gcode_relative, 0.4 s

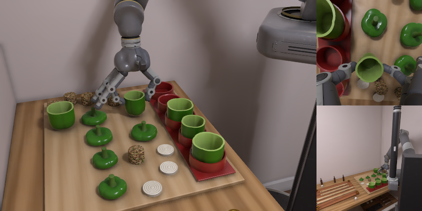R 509 227 68, -8 11 -99, 71 71 2, 62, tips 0 -44 166, 30 125 157, 0 42 167, -30 125 157. Base. Camera 62 1021 569, 36 -79 -50, -91 -41 -1

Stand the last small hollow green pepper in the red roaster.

G91 G1 X0.1 Y0.1 Z4.2 A0.0 B0.0 C0.0 S46.1
M100 (thumb) 0.0 0.4 2.0
M100 (index) 0.0 -11.6 8.3
M100 (middle) 0.0 -4.2 -0.3
M100 (ring) 0.0 -11.6 8.4
